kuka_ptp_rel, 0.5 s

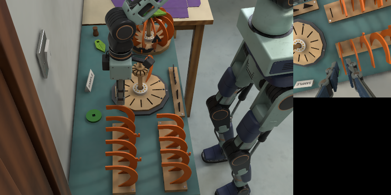R joints -25 42 -12 88 9 49 18, 574 155 988, 5 -1 -100, 13 99 -1, 20. Torso joints 440. Base. Camera 641 892 1848, -13 -63 -76, -98 19 1

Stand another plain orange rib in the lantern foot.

PTP_REL {A1 0.59, A2 1.42, A3 0.68, A4 0.78, A5 0.64, A6 -2.48, A7 -0.56}
